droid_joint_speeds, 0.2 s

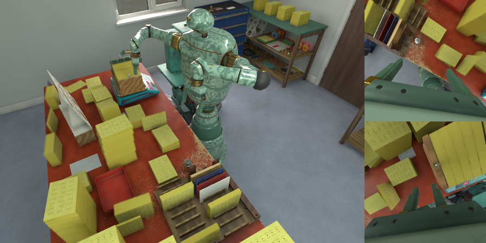R joints 115 90 -104 131 121 -113 108, 342 -409 328, 14 -10 -98, -51 -86 2, 33. L joints 123 60 -100 126 130 -106 100, 407 246 412, 24 0 -97, 1 -100 0, 110. Torso joints 386. Base. Camera 1057 905 1156, -48 -55 -68, -73 68 -4

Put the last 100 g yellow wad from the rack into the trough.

[-0.13, -0.75, 0.03, 0.24, -0.13, 0.11, 1.04, 0.70, 0.00, 0.00, 0.00, 0.00, 0.00, 0.00, 0.00, 0.00, 0.000, 0.000, 0.000, 0.00]
